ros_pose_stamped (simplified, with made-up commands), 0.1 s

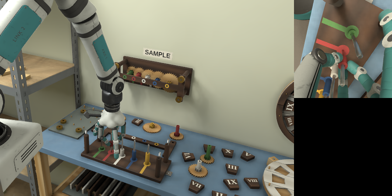R 441 -235 66, -1 1 -100, 69 -72 -1, 11, tips 0 -14 146, 89 -29 145, 8 11 146, -8 11 146, -89 -29 145. Base. Camera -422 -462 688, 90 10 -43, 14 -99 6
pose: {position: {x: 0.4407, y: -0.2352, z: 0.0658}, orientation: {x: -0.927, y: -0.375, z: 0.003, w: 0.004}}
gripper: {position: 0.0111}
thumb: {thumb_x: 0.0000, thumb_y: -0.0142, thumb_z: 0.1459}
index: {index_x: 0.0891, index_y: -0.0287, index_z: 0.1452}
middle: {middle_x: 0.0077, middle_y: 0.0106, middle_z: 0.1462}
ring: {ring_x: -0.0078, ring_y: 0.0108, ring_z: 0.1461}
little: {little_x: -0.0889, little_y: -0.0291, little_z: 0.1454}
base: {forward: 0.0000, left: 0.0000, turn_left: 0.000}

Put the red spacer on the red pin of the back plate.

pose: {position: {x: 0.4404, y: -0.2356, z: 0.0391}, orientation: {x: -0.927, y: -0.375, z: -0.002, w: 0.002}}
gripper: {position: 0.0000}
thumb: {thumb_x: 0.0000, thumb_y: -0.0039, thumb_z: 0.1403}
index: {index_x: 0.0888, index_y: -0.0285, index_z: 0.1454}
middle: {middle_x: 0.0026, middle_y: 0.0043, middle_z: 0.1420}
ring: {ring_x: -0.0043, ring_y: 0.0042, ring_z: 0.1426}
little: {little_x: -0.0886, little_y: -0.0290, little_z: 0.1455}
base: {forward: 0.0000, left: 0.0002, turn_left: 0.000}
